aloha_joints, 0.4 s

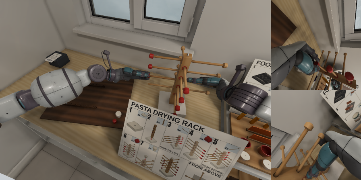R joints 82 60 -78 120 25 -47 159, 741 -136 226, 46 81 -38, 67 -59 -45, 119, tips 22 -13 152, 30 125 155, 6 130 154. L joints 54 56 -46 108 93 -29 94, 708 119 221, 10 -100 3, -70 -5 71, 12, tips 22 -41 153, 34 -74 155, 8 -74 154. Torso joints 483. Base. Head 17 48. Camera 189 23 685, 64 19 -74, 29 -96 0
[0.949, 0.976, -0.811, 1.888, 1.616, -0.511, 1.632, 0.10, 0.022, -0.041, 0.153, 0.034, -0.074, 0.155, 0.008, -0.074, 0.154, 1.436, 1.042, -1.365, 2.088, 0.437, -0.812, 2.767, 1.00, 0.022, -0.013, 0.152, 0.030, 0.125, 0.155, 0.006, 0.130, 0.154, 0.483, 0.000, 0.000, 0.000, 0.291, 0.835]

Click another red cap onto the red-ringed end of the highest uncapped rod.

[0.949, 0.975, -0.811, 1.888, 1.617, -0.511, 1.631, 0.12, 0.021, -0.040, 0.153, 0.034, -0.076, 0.155, 0.008, -0.075, 0.154, 1.436, 1.042, -1.365, 2.087, 0.437, -0.812, 2.766, 1.00, 0.022, -0.013, 0.152, 0.030, 0.129, 0.154, 0.006, 0.130, 0.155, 0.483, 0.000, 0.000, 0.000, 0.290, 0.835]
